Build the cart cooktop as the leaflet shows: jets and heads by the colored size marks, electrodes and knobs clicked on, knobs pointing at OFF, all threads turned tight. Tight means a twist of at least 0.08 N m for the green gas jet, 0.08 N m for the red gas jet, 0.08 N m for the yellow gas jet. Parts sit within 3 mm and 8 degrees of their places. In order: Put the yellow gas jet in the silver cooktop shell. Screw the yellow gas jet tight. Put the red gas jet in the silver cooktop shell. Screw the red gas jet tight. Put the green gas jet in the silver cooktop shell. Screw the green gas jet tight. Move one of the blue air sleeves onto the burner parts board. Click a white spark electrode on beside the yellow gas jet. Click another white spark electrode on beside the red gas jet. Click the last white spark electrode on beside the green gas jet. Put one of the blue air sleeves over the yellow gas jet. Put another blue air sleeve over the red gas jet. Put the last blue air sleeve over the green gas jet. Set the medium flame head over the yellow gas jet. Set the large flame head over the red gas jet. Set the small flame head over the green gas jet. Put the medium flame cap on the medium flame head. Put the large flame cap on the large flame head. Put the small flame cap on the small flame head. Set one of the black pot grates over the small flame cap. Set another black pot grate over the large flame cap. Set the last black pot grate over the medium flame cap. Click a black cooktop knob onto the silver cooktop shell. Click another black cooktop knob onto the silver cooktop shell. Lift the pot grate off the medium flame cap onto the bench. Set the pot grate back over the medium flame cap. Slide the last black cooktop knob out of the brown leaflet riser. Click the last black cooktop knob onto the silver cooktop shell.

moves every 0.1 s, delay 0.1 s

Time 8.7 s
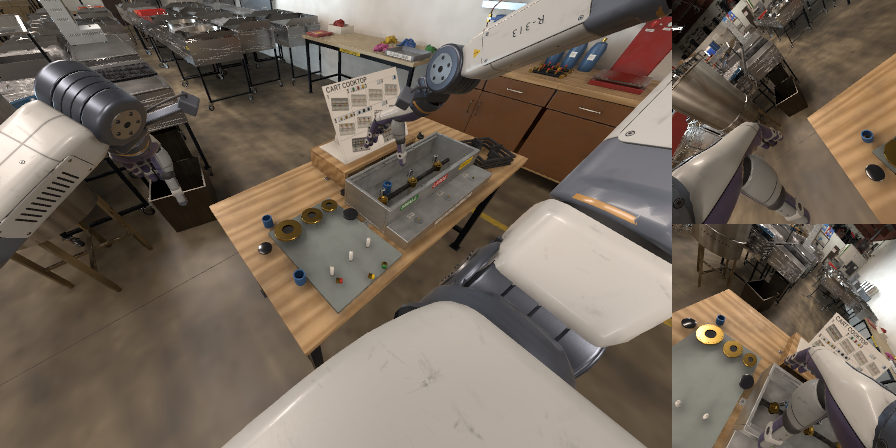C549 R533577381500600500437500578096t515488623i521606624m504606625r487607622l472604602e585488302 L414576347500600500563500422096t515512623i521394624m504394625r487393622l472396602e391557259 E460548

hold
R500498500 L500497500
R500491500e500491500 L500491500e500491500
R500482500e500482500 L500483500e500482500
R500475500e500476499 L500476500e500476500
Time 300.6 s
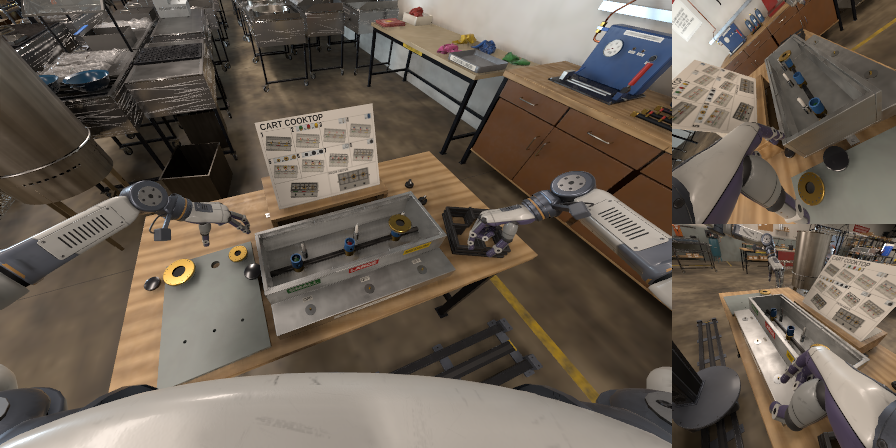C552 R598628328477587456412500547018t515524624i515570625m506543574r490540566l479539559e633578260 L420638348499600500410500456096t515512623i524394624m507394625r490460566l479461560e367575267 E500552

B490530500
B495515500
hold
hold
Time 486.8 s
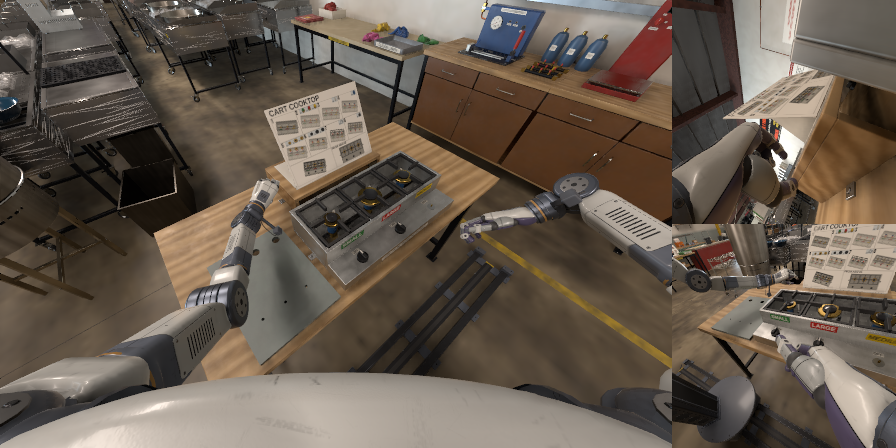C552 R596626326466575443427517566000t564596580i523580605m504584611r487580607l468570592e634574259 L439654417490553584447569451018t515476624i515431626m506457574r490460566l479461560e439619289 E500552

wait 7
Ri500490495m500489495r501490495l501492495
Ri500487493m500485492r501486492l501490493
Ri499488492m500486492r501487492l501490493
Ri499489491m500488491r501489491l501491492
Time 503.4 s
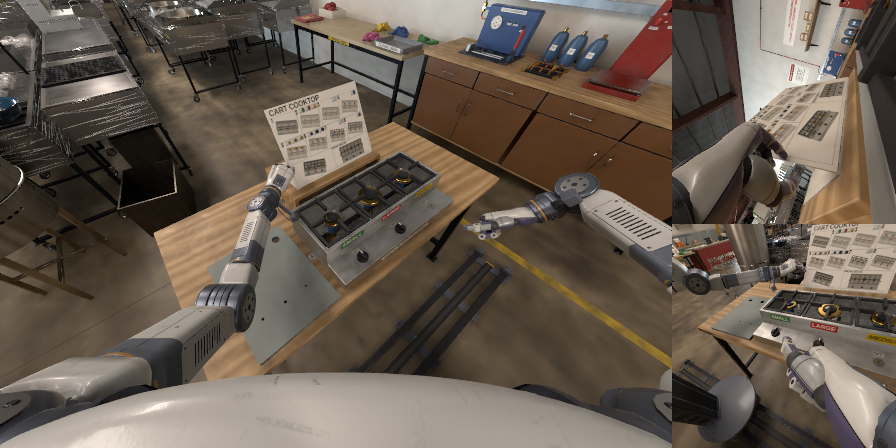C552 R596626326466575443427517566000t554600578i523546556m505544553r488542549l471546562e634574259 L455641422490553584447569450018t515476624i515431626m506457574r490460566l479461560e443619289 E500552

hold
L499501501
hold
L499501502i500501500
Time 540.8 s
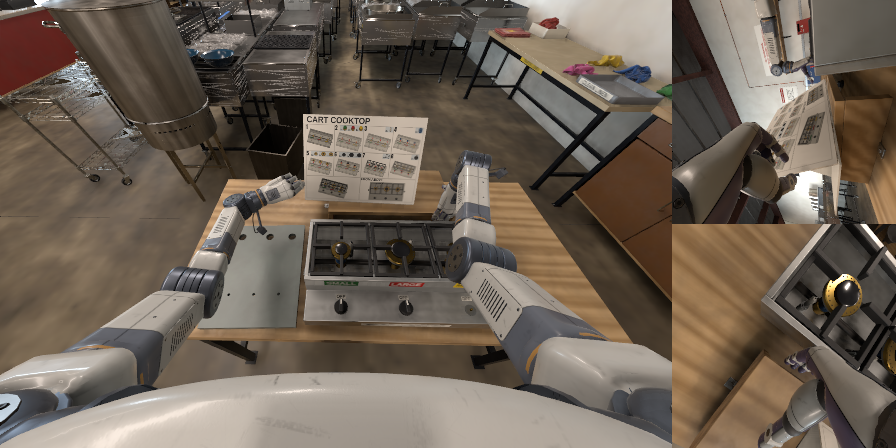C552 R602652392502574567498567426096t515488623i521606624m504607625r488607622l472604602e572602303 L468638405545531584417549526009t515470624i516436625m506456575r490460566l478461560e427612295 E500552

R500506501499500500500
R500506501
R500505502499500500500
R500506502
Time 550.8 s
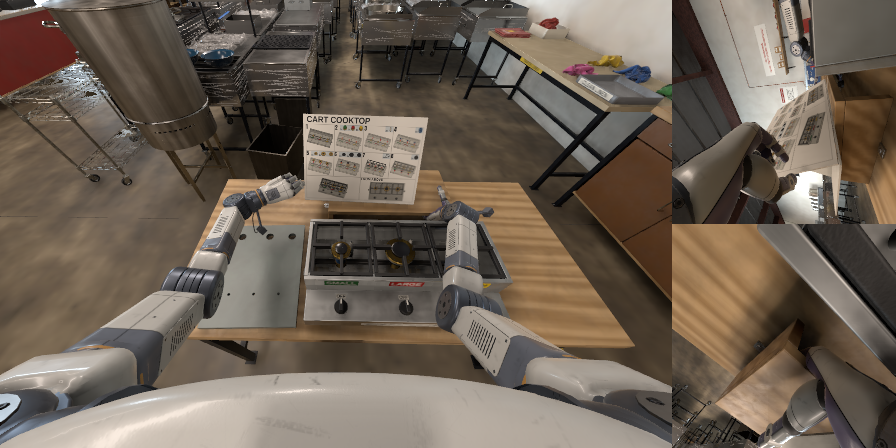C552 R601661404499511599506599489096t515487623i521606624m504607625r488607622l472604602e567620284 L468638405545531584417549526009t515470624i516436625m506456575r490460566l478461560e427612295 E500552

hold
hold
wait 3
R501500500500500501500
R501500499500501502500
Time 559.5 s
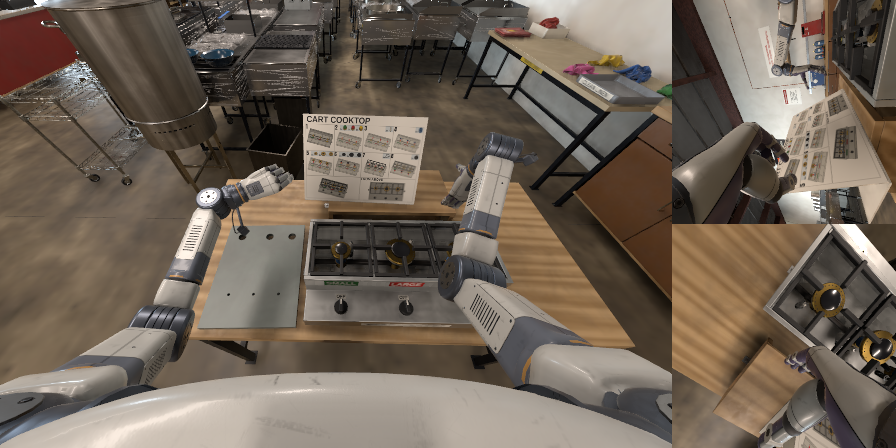C552 R602626388503556583498583444096t515487623i521606624m504607625r488607622l472604602e568610296 L462618390545531584417549526009t515470624i516436625m506456575r490460566l478461560e414620278 E500552

R500489494505500500500
R500496498
hold
hold
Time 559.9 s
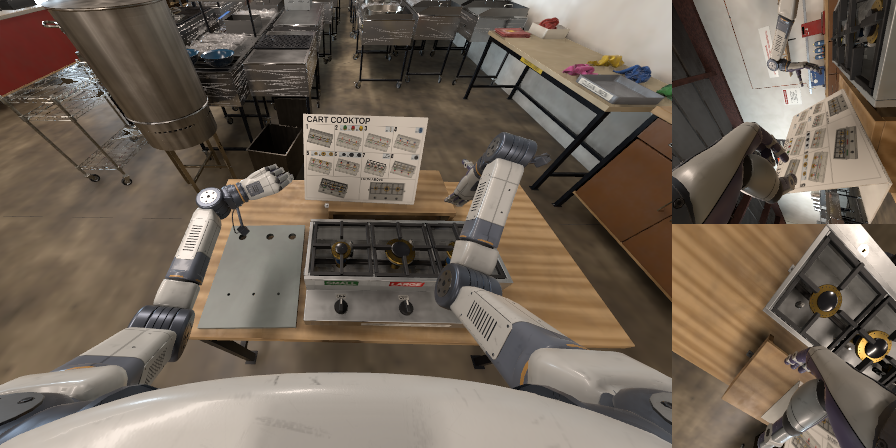C552 R601620385503550587498587451096t515487623i521606624m504607625r488607622l472604602e567613293 L462618390545531584417549526009t515470624i516436625m506456575r490460566l478461560e414620278 E500552

hold
hold
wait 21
R498499501501497496500
R495498502502493491500
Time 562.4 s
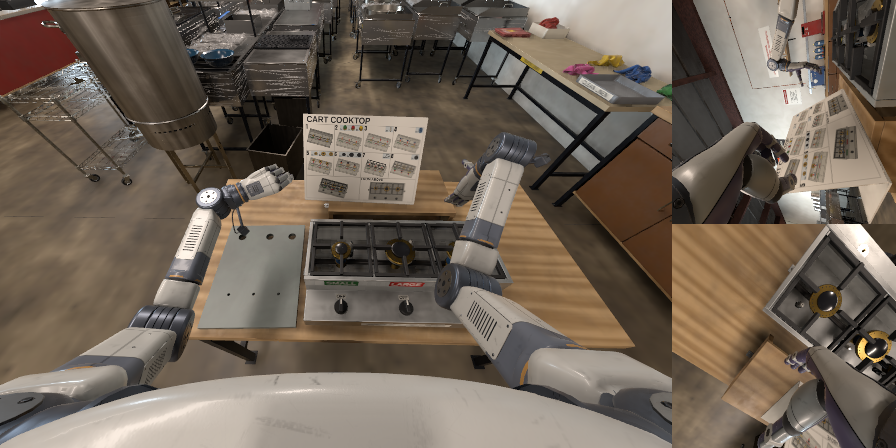C552 R601620385503550587499587450096t515487623i521606624m504607625r488607622l472604602e567613293 L462618390545531584417549526009t515470624i516436625m506456575r490460566l478461560e414620278 E500552

R493497503502490487500
R492496504503488485500
R491496504503487485500e508507490
R491496504503488485500e509507490
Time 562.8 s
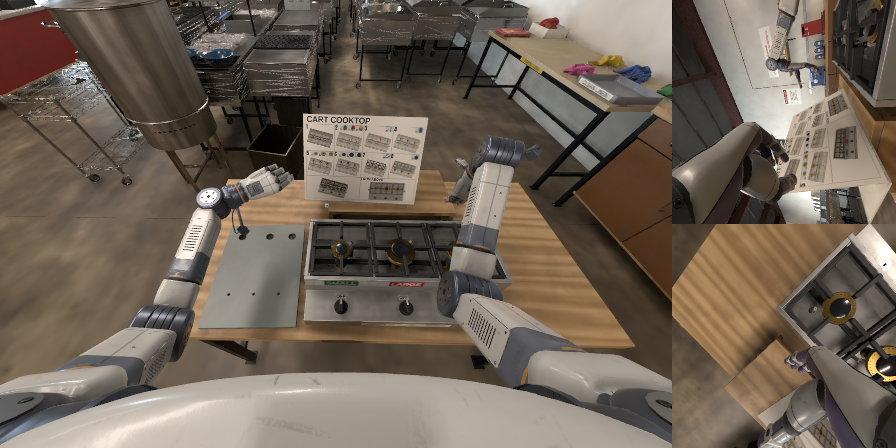C552 R598619387499547588522586455096t515487623i521606624m504607625r488607622l472604602e568615291 L462618390545531584417549526009t515470624i516436625m506456575r490460566l478461560e414620278 E500552

R492496504503488484500 Le497498500
R491496503503487484500
R491496504503487485500
R491496504503488485500
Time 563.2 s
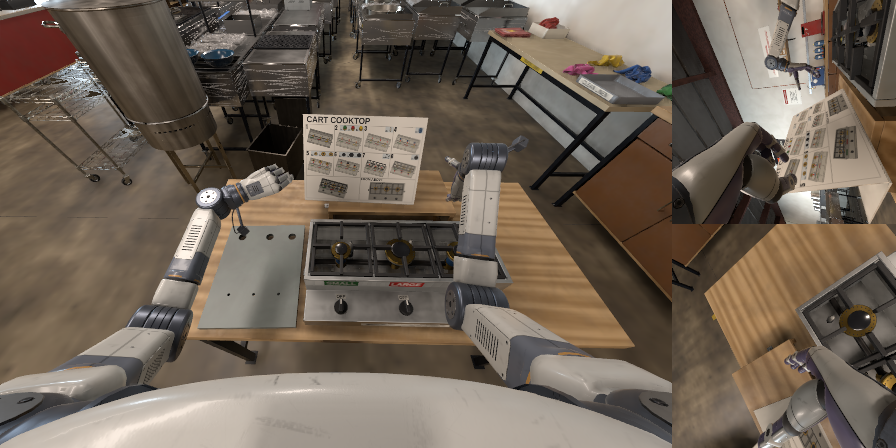C552 R594617389493544589548580464096t515487623i521606624m504607625r488607622l472604602e571618286 L462618390545531584417549526009t515470624i516436625m506456575r490460566l478461560e413620278 E500552

R492496505503488485500
R492497504503488485500
R493497504503488484500
R492498505503487484500
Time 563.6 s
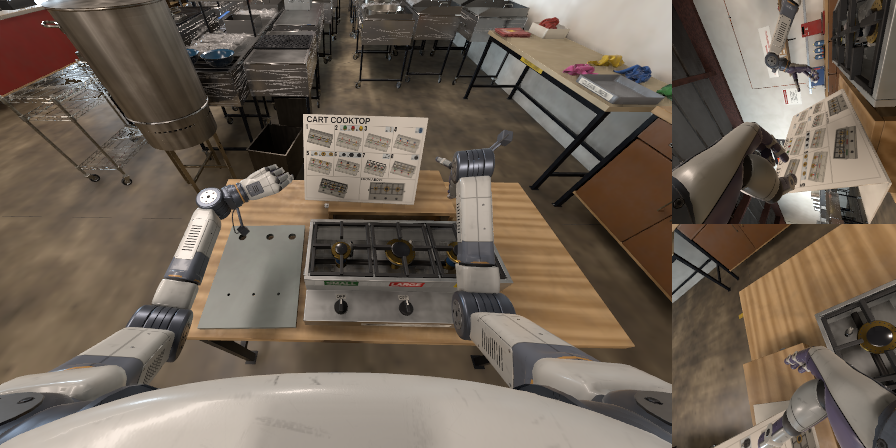C552 R591616390488543589568570476096t515487623i521606624m504607625r488607622l472604602e574619283 L462618390545531584417549526009t515470624i516436625m506456575r490460566l478461560e413620278 E500552

R491498506503487485500
R491498507503488485500e514500494
R486498512503488485500
R482500517503488485500
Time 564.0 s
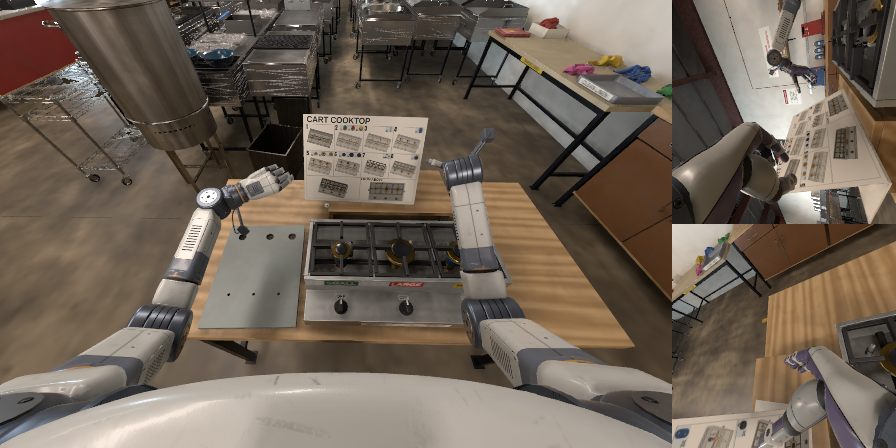C552 R587614393481544588586550494096t515487623i521606624m504607625r488607622l472604602e579620280 L462618390545531584417549526009t515470624i516436625m506456575r490460566l478461560e413620278 E500552

R479501521503487485500
R480503522503487484500
R481503523503487484500
R482504523503489486500
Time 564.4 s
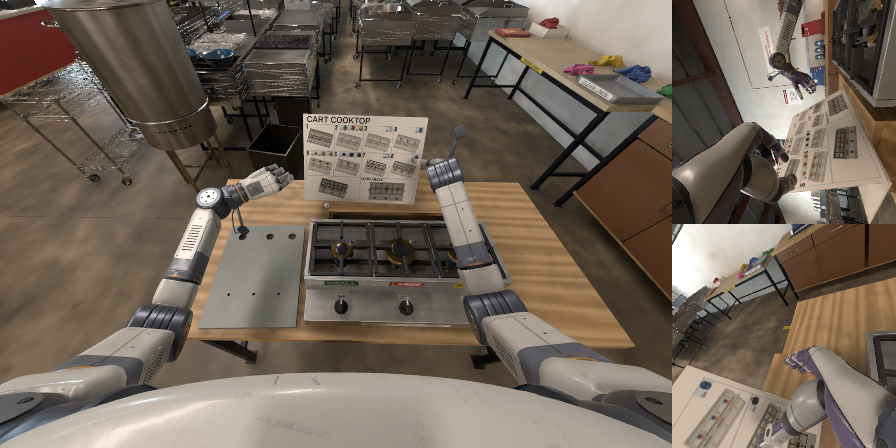C552 R578615402475546585595530512096t515487623i521606624m504607625r488607622l472604602e580618282 L462618390545531584417549526009t515470624i516436625m506456575r490460566l478461560e413620278 E500552

R485505525502492490500
R487507526501495494500
R491506525e491489517
R492506522e491489516
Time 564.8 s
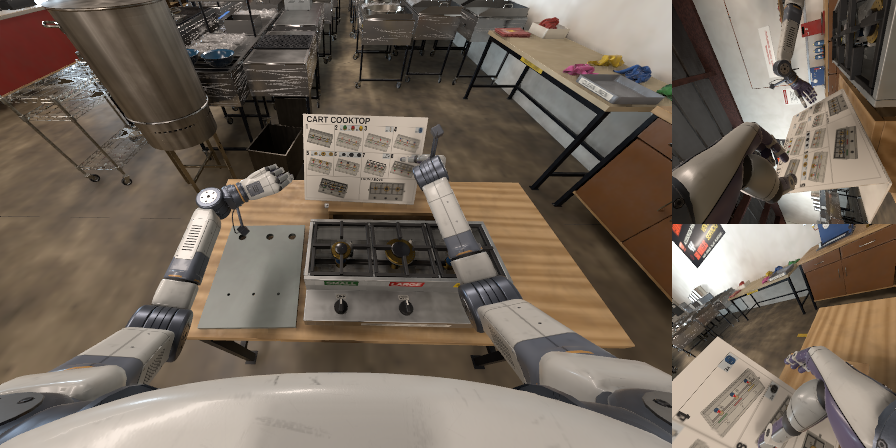C552 R572618413472547584596517523096t515487623i521606624m504607625r488607622l472604602e578615288 L462618390545531584417549526009t515470624i516436625m506456575r490460566l478461560e413620278 E500552

R493504514
R491502507
R491501502
R491500501
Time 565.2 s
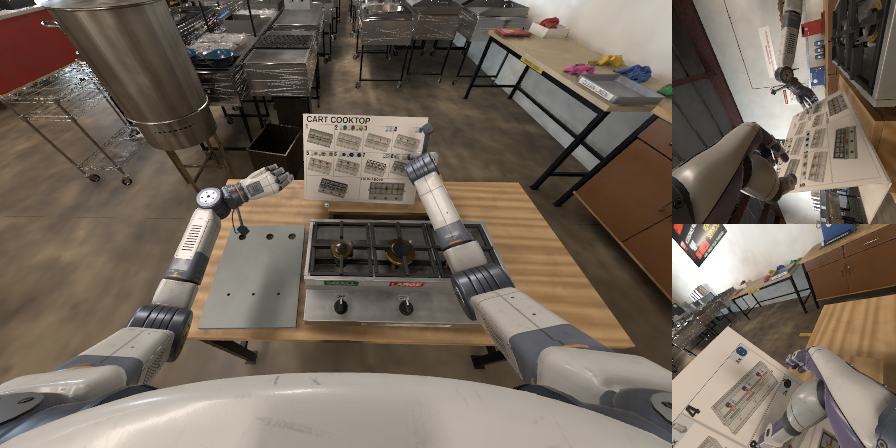C552 R569619418472547584596517523096t515487623i521606624m504607625r488607622l472604602e575612293 L462618390545531584417549526009t515470624i516436625m506456575r490460566l478461560e413620278 E500552

R491500500
R491500500
R491500500
R491500500
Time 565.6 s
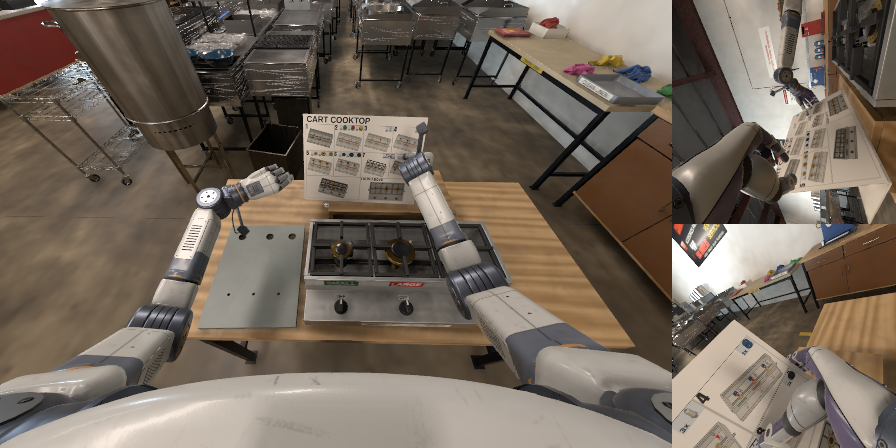C552 R566619418472547584596517523096t515487623i521606624m504607625r488607622l472604602e572612293 L462618390545531584417549526009t515470624i516436625m506456575r490460566l478461560e413620278 E500552

R491500500e499499502
R491500501i500498501e502497502
R492500501e500498502
R493500500e498499501
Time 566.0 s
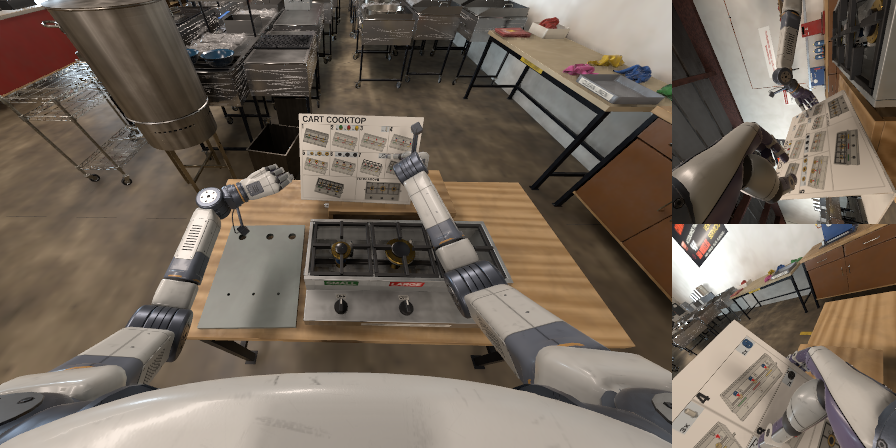C552 R562619418472547584596517523096t515487623i521607624m504607625r488607622l472604602e572611294 L462618390545531584417549526009t515470624i516436625m506456575r490460566l478461560e413620278 E500552

R497500499
R502500498 L500500500
R507500497
R510500494
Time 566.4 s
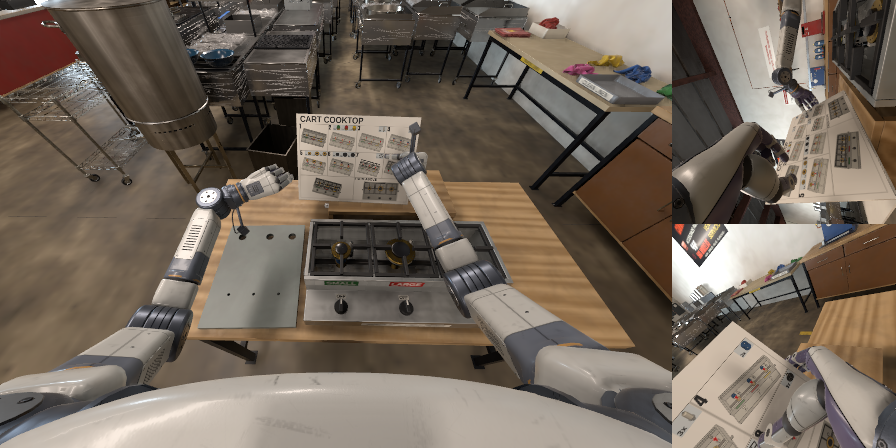C552 R561619418472547584596517523096t515487623i521605624m504607625r488607622l472604602e572611294 L462618390545531584417549526009t515470624i516436625m506456575r490460566l478461560e413620278 E500552

R510498488i500501500
R508497480
R508494468
R510492458e522517469
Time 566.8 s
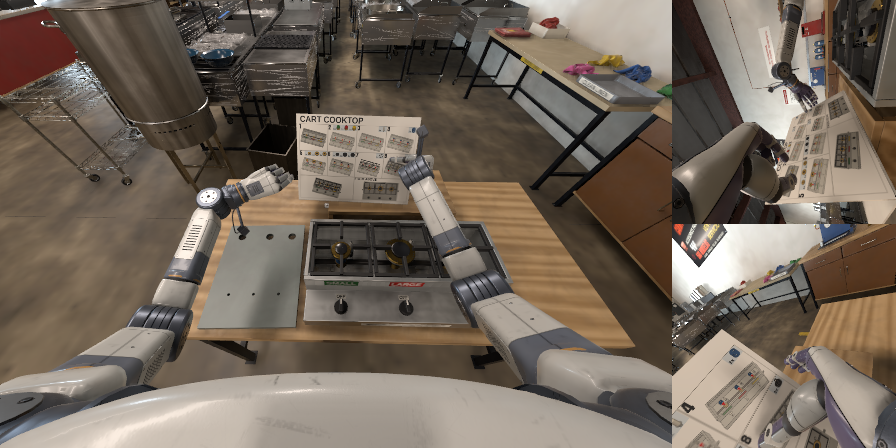C552 R565618411472547584596517523096t515487623i521605624m504607625r488607622l472604602e575614290 L462618390545531584417549526009t515470624i516436625m506456575r490460566l478461560e413620278 E500552

R512492451e526516464
R513491448e526514461
R512491448e524512461
R511491451e522509463
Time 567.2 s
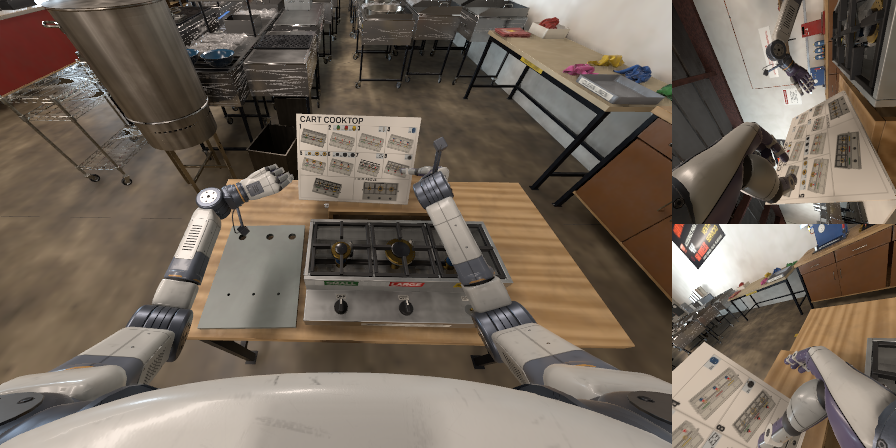C552 R570615391472547584596517522096t515487623i521606624m504607625r488607622l472604602e584621276 L462618390545531584417549526009t515470624i516436625m506456575r490460566l478461560e413620278 E500552

R509493460e518506469
R507495471e513504477
R504498484e507502488
hold
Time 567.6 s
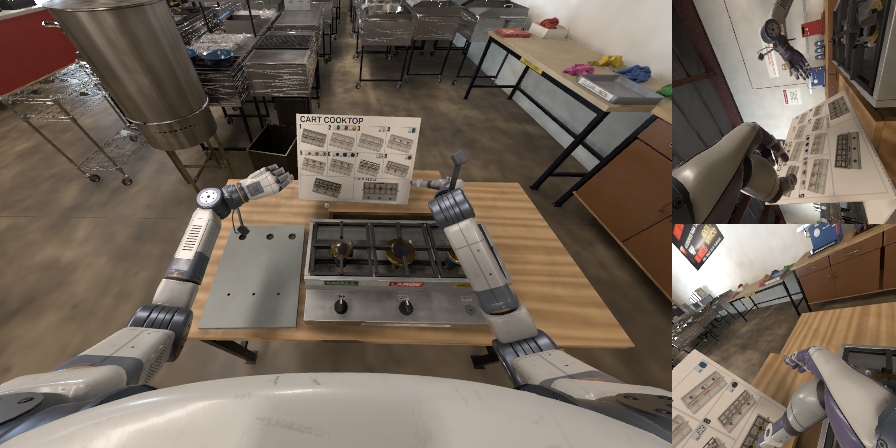C552 R573612376472547584596517523096t515487623i521606624m504607625r488607622l472604602e591623263 L462618390545531584417549526009t515470624i516436625m506456575r490460566l478461560e413620278 E500552

hold
hold
hold
Rm500499500
Ri498500500m500485500r500492501l500498501
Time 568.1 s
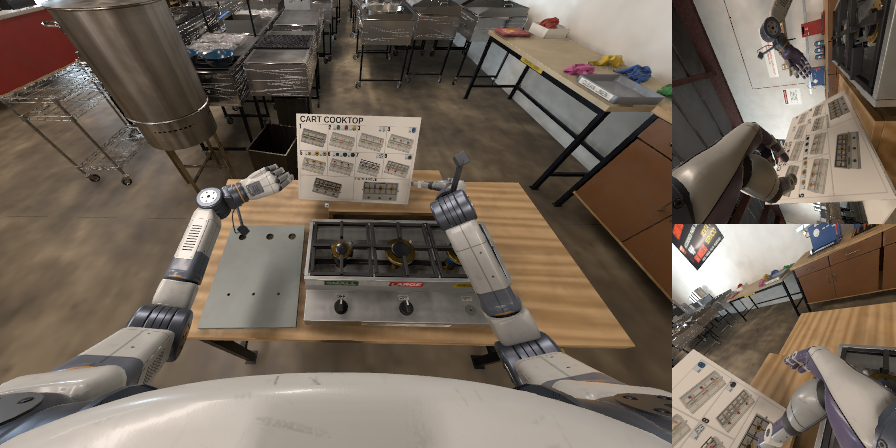C552 R573612375472547584596517523096t515487623i521606624m504607625r488607622l472604602e592623262 L462618390545531584417549526009t515470624i516436625m506456575r490460566l478461560e413620278 E500552

Ri496500500m500453485r500464497l501481507
Ri495500500m501444465r501438471l505449499
Rm502457453r502446451l507437473
Ri498500500m502481463r502471450l505457454
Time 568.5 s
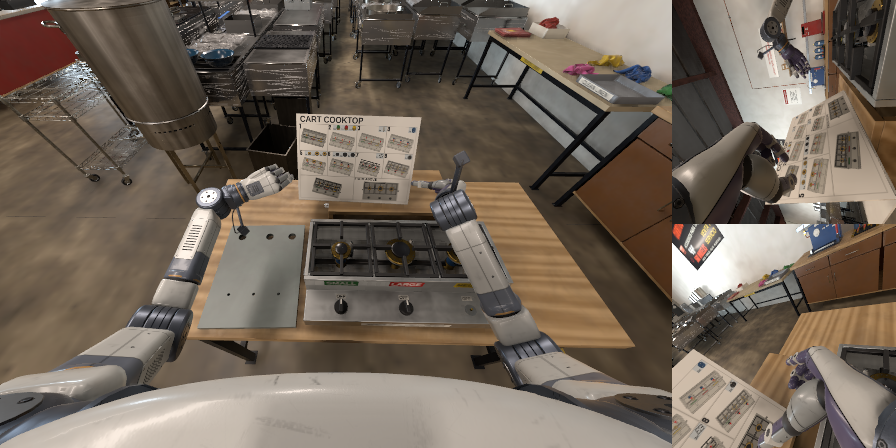C552 R573612375472547584596517523078t515487623i517605624m505554602r489555608l475568608e592623262 L462618390545531584417549526009t515470624i516436625m506456575r490460566l478461560e413620278 E500552

Rr500493471l502484461
Rr501499489l500500483
Rr500500497l501500497
R499501500500499500500t500517502i499489502r501501498l501500496 Lt500506500i500494500
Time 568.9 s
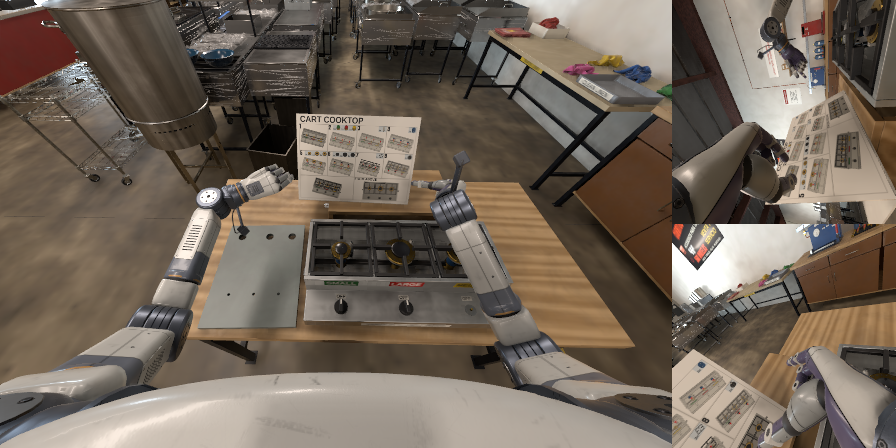C552 R573612375472547584596517523072t515488623i515606624m506543575r490540567l478539563e592623262 L462618390545531584417549526009t515470624i516436625m506456575r490460566l478461560e413620278 E500552

R497502498500497499500r500500499 L501500499499498500500
R494504495498494498500t500514501i500487501 L504501496496495499500i499495500
R489507491496490497500t500509500i500489500 L507503491492492498500
R485509489495486496500t500509500i500490500 L510505488490489497500
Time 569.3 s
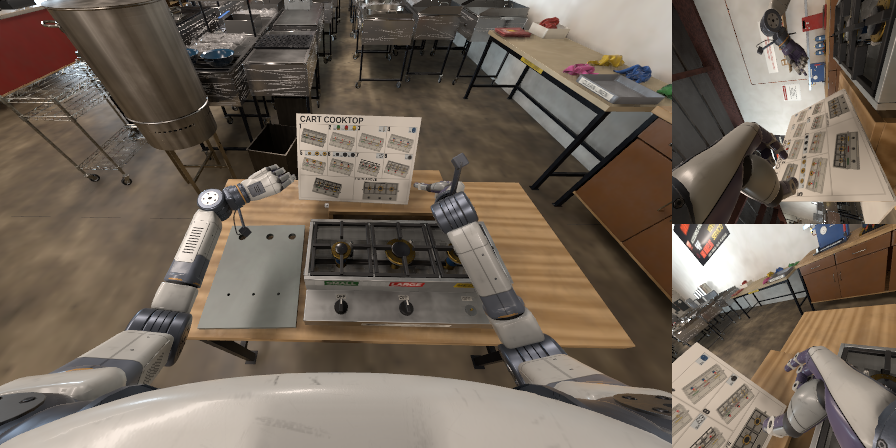C552 R571613374468549581595516528049t515504625i515592626m506543575r490540566l479539560e593623261 L463619389541534585416551520017t515476624i515431625m506456575r490460566l478461560e413621276 E500552

R482510488494483495500t500511500i500489500 L511505486488487497500
R481510488494482495500t500510500i500489500e521489494 L512505486487486497500
R481511488494482494500t500509500i500489500 L512504486487486497500
R482511488494483495500t500508500i500489500 L512504486488487497500
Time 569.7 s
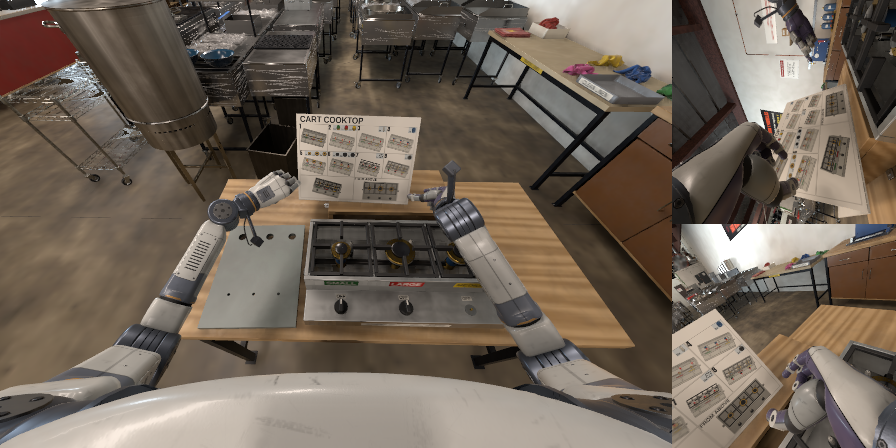C552 R563618369454558567587512549030t515516625i515578626m506543575r490540566l479539560e600620258 L467622383526548584417555495018t515476624i515431625m506456575r490460566l478461560e408623268 E500552

R483511488494484495500t500507500i500494500 L512503486489487496500e512511486
R483510489494484495500t500504500i500496500 L512504487489487496500e539524482
R482510489494483495500t500502499i500495499 L512505488488486496500
R481511488494482495500t500501499i500498499 L512506488486485497500
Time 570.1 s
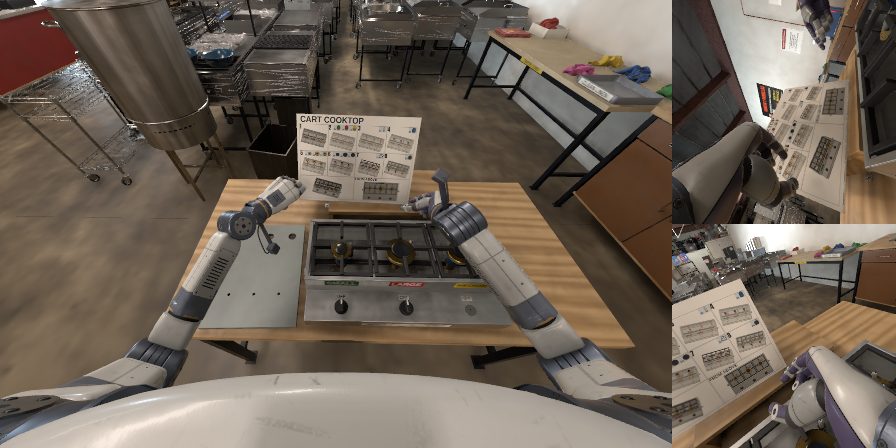C552 R555622363445567550574511566019t515523625i515571626m506543574r490540566l479539560e606616257 L472623377515560579423556471018t515476624i515431625m506456575r490460566l478461560e412626262 E500552

R481511488496482494500 L511506487486485497500e551516486
R481510488498482493500i500501500 L510505487486485497500e538509491
R480511488500482492500 L511505487486485497500e530505494
R479511488500482491500 L512505486486485497500e526504497
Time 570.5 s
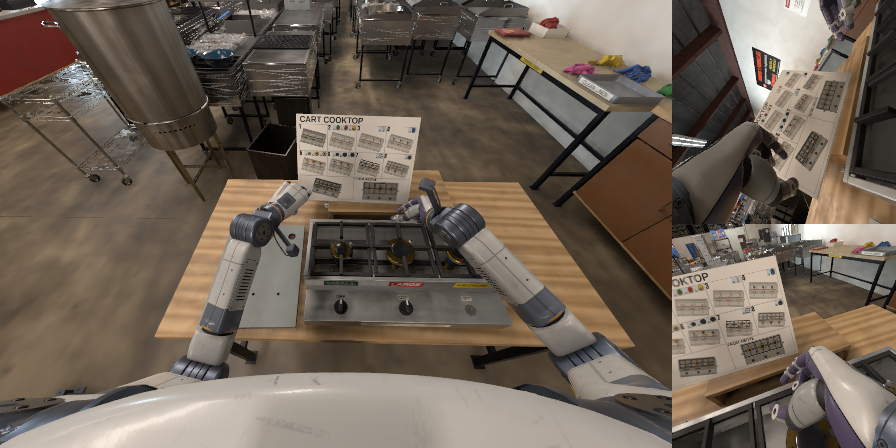C552 R548627358441574534558510581017t515524624i515569625m506543575r490540566l479539560e610613258 L475626372504573569432552448018t515476624i515431625m506456575r490460566l478461560e431633256 E500552

R480511488500482491500 L512506486486486496500e519502499
R480511488501482492500 L512506486486487494500e512501502
R480512488501482492500 L511506487486488492500e506499504
R479511488500482492500 L512506486486489490500e502499505
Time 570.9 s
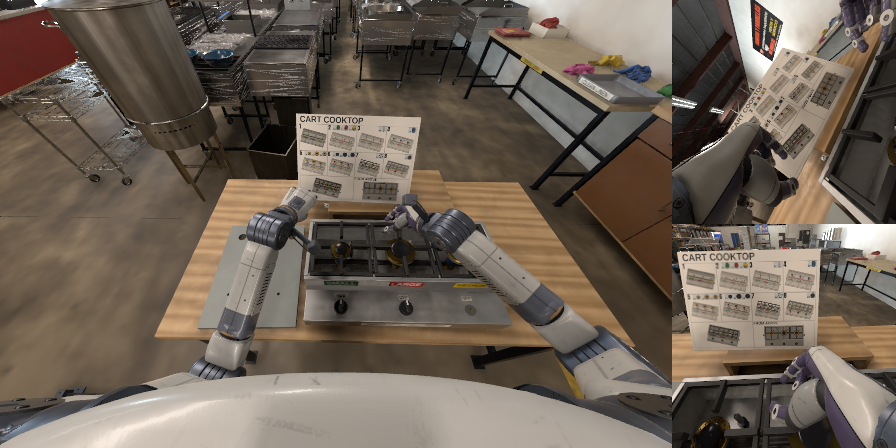C552 R538632352445581518534503594017t515524624i515569625m506543575r490540566l479539560e612610260 L480629365497586551450542424018t515476624i515431625m506456575r490460566l478461560e440634256 E500552

R479510488500482492500 L512506485486489490500e499498506
R480511488500483492500 L511507485486489490500e497498508
R483510489500485493500 L511507486486490490500e495498509
R487507492500488495500 L511507486486490490500e494497511
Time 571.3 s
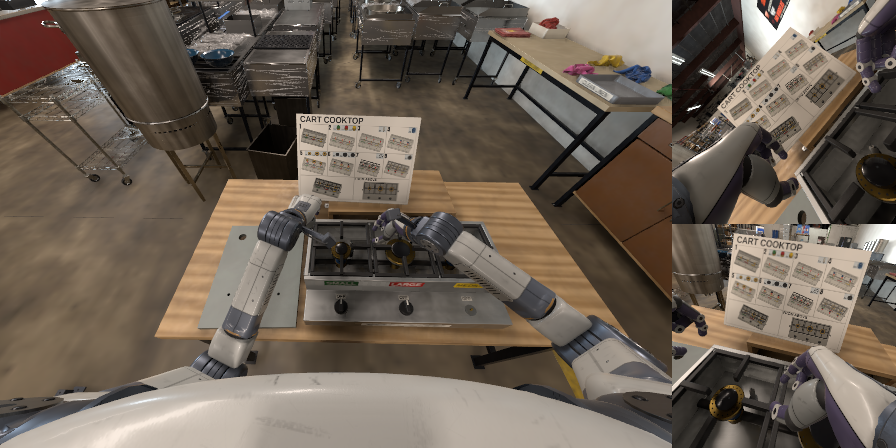C552 R530637347452588505510500600017t515524624i515569625m506543575r490540566l479539560e612608264 L485632358503595532468531410018t515476624i515431625m506456575r490460566l478461560e440634258 E500552

R493503496 L512507485486490491500e494497511
R498501499501498499500 L511507485486489491500e494496511
L511508485485489490500e493496511
R500500499500500500500 L511508486486490490500e493496511
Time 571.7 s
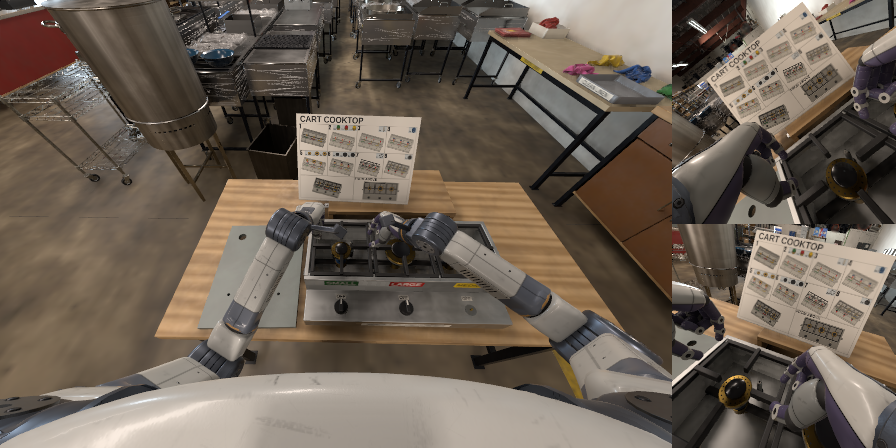C552 R528639345455589501501499600017t515524624i515569625m506543575r490540566l479539560e612608265 L490635351512598514486516402018t515476624i515431625m506456575r490460566l478461560e438633262 E500552

L510507487488491491500e494497510
L507505490490493493500e495497507
L504502495e497497505
L502500498498499499500
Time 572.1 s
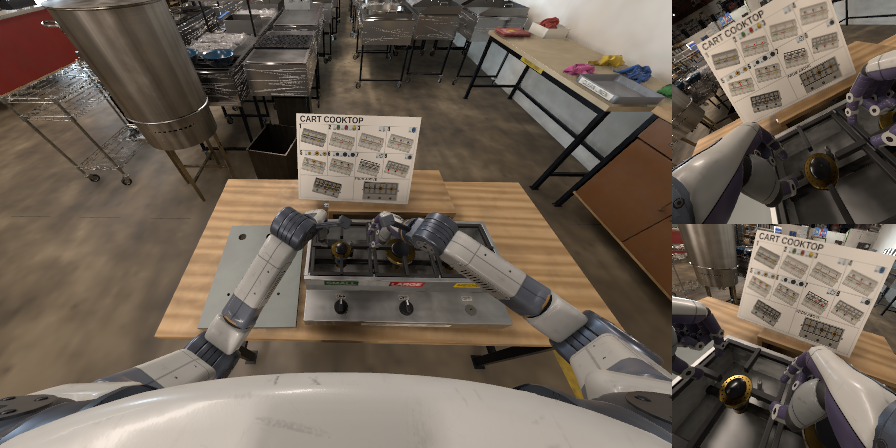C552 R528638345455589501502500600017t515524624i515569625m506543575r490540566l479539560e612608265 L494638346522597500499500400018t515476624i515431625m506456575r490460566l478461560e435631265 E500552

hold
L500500500
B500499500
B500494500
B500484499
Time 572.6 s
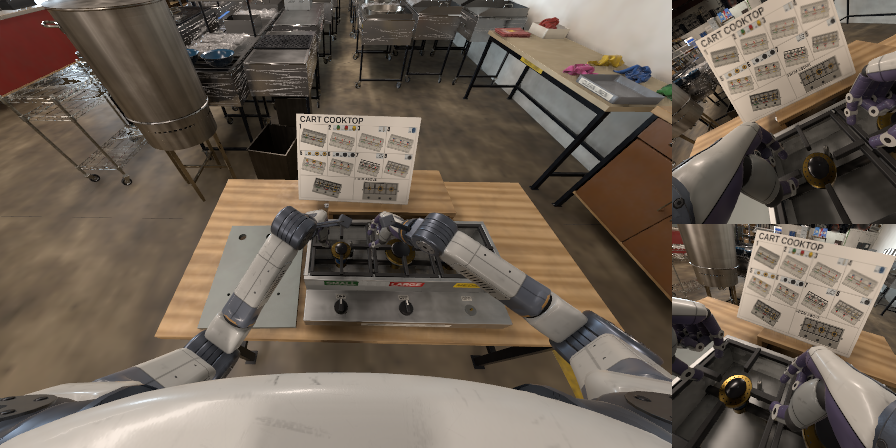C552 R528639345455589501502500600017t515524624i515569625m506543575r490540566l479539560e612608265 L494638346523597500499500400018t515476624i515431625m506456575r490460566l478461560e435631266 E500552

B499472499
B499461499
B499452499
B499444498
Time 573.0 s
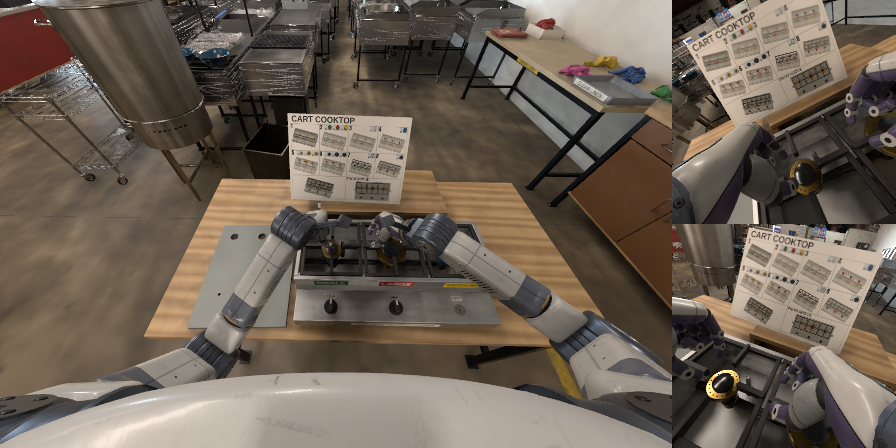C552 R528638345455589501502500600017t515524624i515569625m506543575r490540566l479539560e613608265 L494638346523597500499500400018t515476624i515431625m506456575r490460566l478461560e436631266 E500552

B499438498
B499434498
B499432498
B499431498
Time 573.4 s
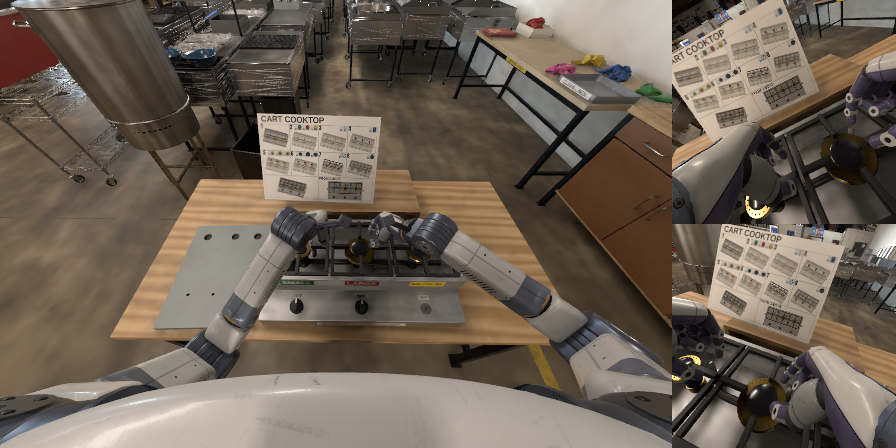C552 R528638345455589501502500600017t515524624i515569625m506543575r490540566l479539560e616608265 L494638345523597500499500400018t515476624i515431625m506456575r490460566l478461560e439631266 E500552

B499432498
B500435498
B500440498
B499447498
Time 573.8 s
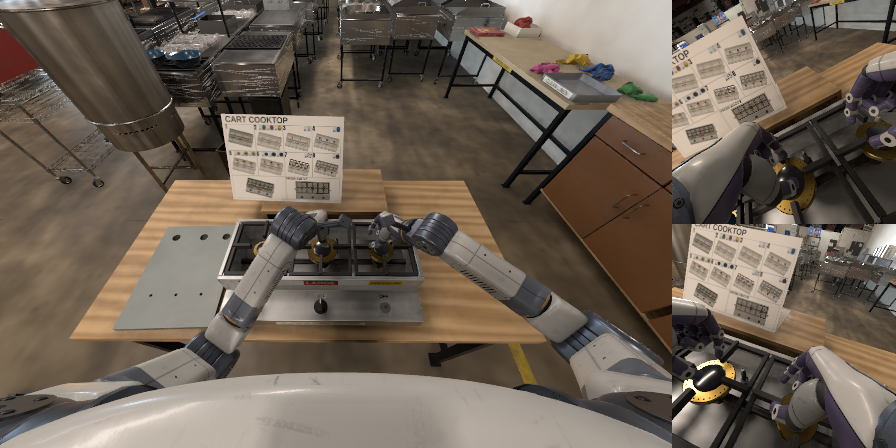C552 R527638345455589501502499600017t515524624i515569625m506543575r490540566l479539560e611608266 L494638346522597500499500400018t515476624i515431625m506456575r490460566l478461560e434631266 E500552

B500455498
B500464498
B500474499
B500486500
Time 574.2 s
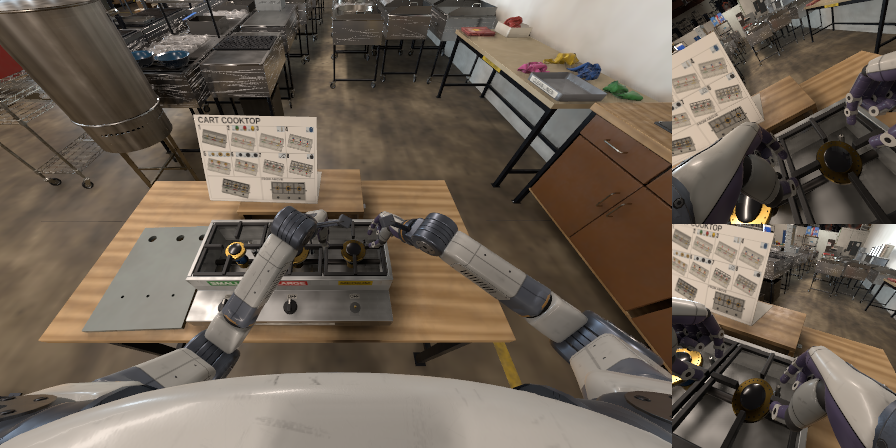C552 R527638345455589501502499600017t515524624i515569625m506543575r490540566l479539560e612608265 L494638346522598500499500400018t515476624i515431625m506456575r490460566l478461560e436631266 E500552

hold
hold
hold
hold
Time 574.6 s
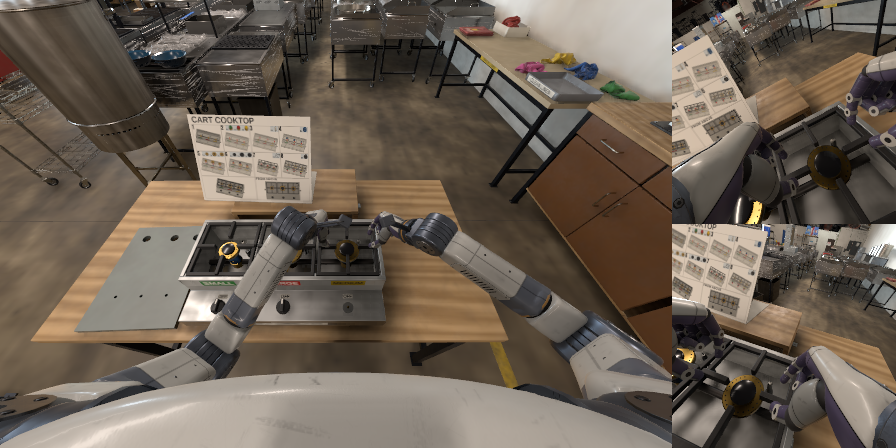C552 R528638345455589501502500600017t515524624i515569625m506543575r490540566l479539560e612608265 L494638346522597500499500400018t515476624i515431625m506456575r490460566l478461560e435631266 E500552

hold
R502498500 L502497500e497498504 B500500500
R500495500 L500495500e494497506
Le495497505
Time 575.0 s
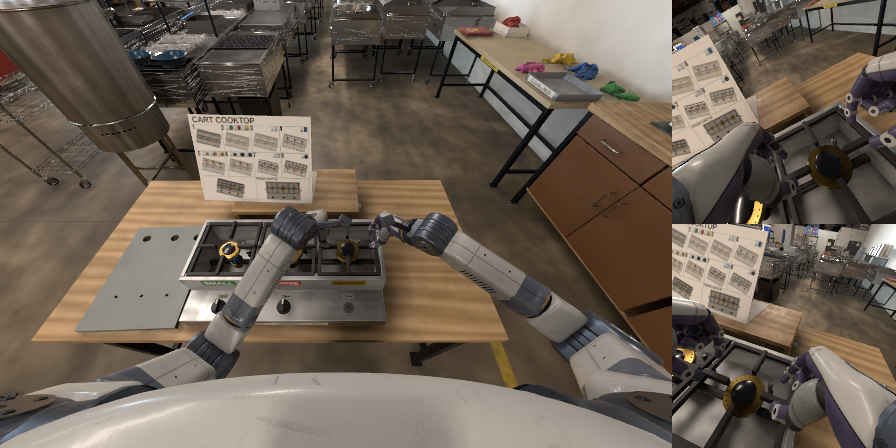C552 R527638345455589501502500600017t515524624i515569625m506543575r490540566l479539560e611608265 L494638345522597500499500400018t515476624i515431625m506456575r490460566l478461560e434631266 E500552

hold
hold
hold
hold
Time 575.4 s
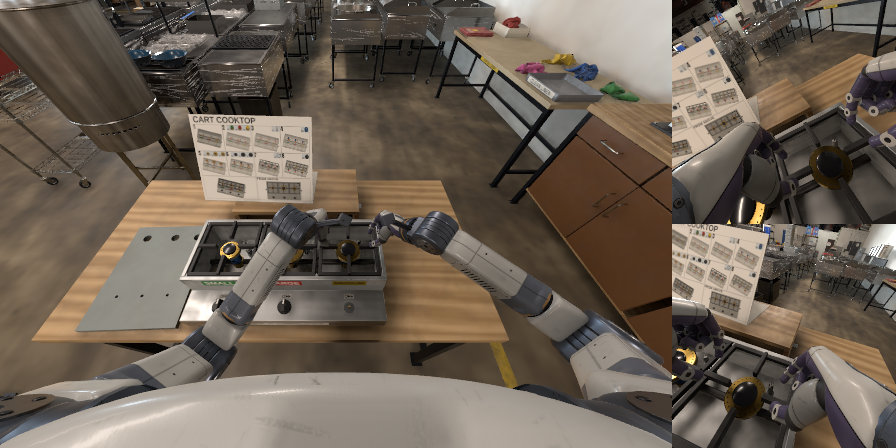C552 R528637345455589501502499600017t515524624i515569625m506543575r490540566l479539560e612608266 L494637346523597500499500400018t515476624i515431625m506456575r490460566l478461560e433630268 E500552

R499508500 L499508500e491499501
R498516500 L498517501e483498501
R498521500 L498522501e485499497
R499521501t500504500i500496500 L500522501t500495500i500504500
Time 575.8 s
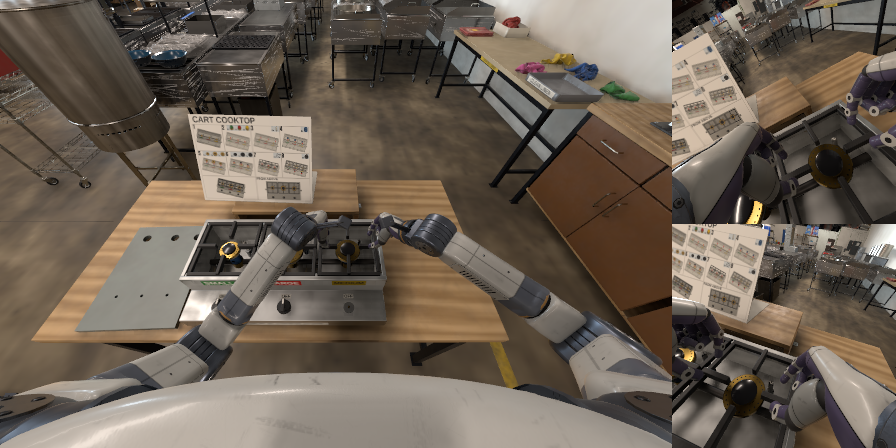C552 R527640345455589501502500600017t515524624i515569625m506543575r490540566l479539560e611609265 L494640346522597500499500400018t515476624i515431625m506456575r490460566l478461560e430630268 E500552

R500521500 L501521499
R501517500i500496500 L500517499t500495500
R500509500t500503500i500496500 L499511500t500496500i500504500
R500504500t500503500i500496500 Lt500496500i500504500
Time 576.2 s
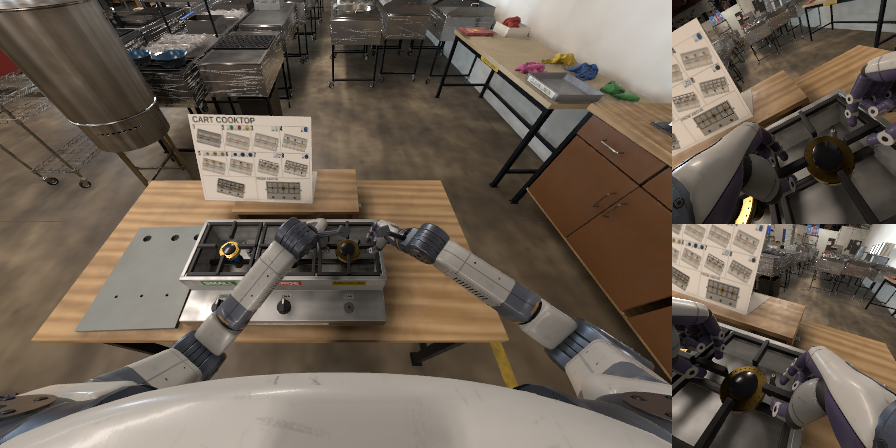C552 R527648345455589501502500600013t515527624i515566625m506543574r490540566l479539560e610611263 L494647346522597500499500400012t515472624i515434625m506456574r490460566l478461560e428630265 E500552

Rt500503500i500496500 Li500504500
Rt500503500i500496500 Lt500497500i500504500
Rt500503500i500496500 Lt500496500i501504500
Rt500503500i501496500 Li501504500
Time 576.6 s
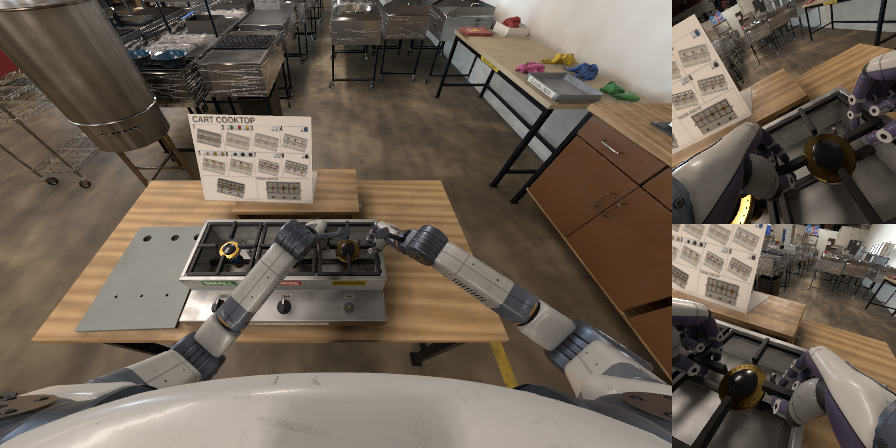C552 R527650345455589501502500600007t515531624i516561625m506543574r490540566l479539560e609611263 L494649346523597500499500400005t515468624i515438625m506456574r490460566l478461560e428630265 E500552

Rt500503500i501495500 Lt500496500i501504500
Rt500503500i501495500 Lt500501500i500504500
Rt500503500i499500500 Li500504500
Rt500504499i500494498 Lt500498500i500501500
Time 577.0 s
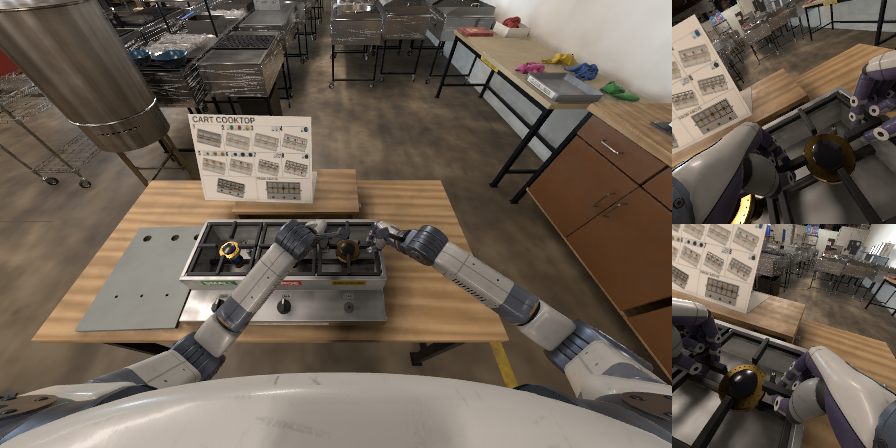C552 R527649345455589501502500600002t515534624i516557626m506543574r490540566l479539560e609611263 L494649346522597500499500400001t515466625i516442625m506456574r490460566l478461560e428630265 E500552

Rt501514495i502484493m500500497r500501498l500500498 Lt501487496i502510496m500500498r500500499l501500499
Rt503524490i505475488r500500497 Lt502477492i503519491m500500497r500500497l501500497
R500499500t503525489i506473487m500500497l501500497 Lt503471487i505526486
R500496500t502525489m500500497r500500497 L500496500t503472488i505525487m500500497r500500497
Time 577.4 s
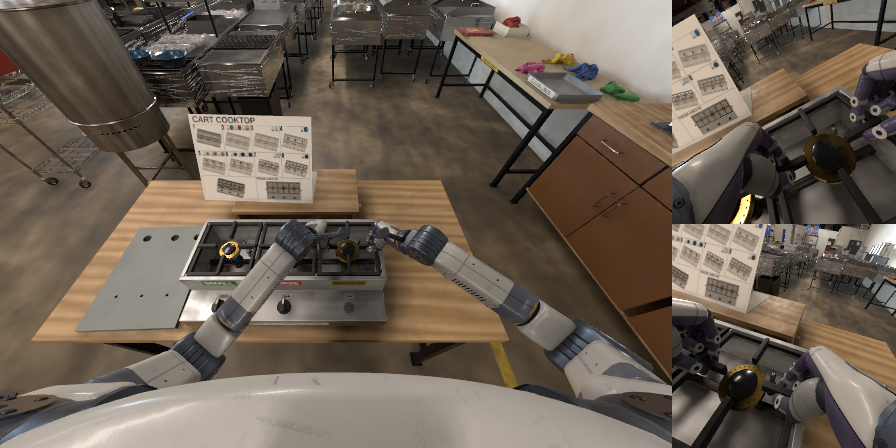C552 R527650345455589501502500600000t516536624i516555625m506543572r490540564l479539558e609611263 L494649346523597500499500400000t515464624i516445625m506456572r490460564l479461558e428630265 E500552

R500493500i505474487m500500497r500500497l501501497 L500493500m500500497r500500497l501500498
R500489500t503525489m500500497 L500489500m500500497l501500498
R500487499m500500497r500500497l500500498 L500487499m500500497r500500497l500500498
R500484499m500500497l500500498 L501484499m500500497r500500497l500500498
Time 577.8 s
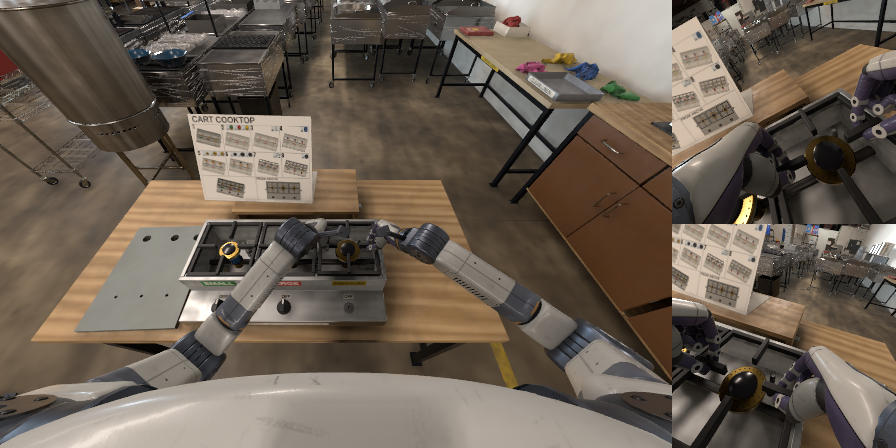C552 R527647345455589501502500600000t515536624i516555625m506544569r490540561l479540555e610611263 L494647346522597499499500400000t515464624i517445625m506456569r490460561l479461555e428630265 E500552

R501479499 L500480499
R501478500m500500497r500501497l500501498 L500478500m500500497r500499498l500499498
R500481500 L500480500
R500489499 L500488499m500500497r499499498l500499498
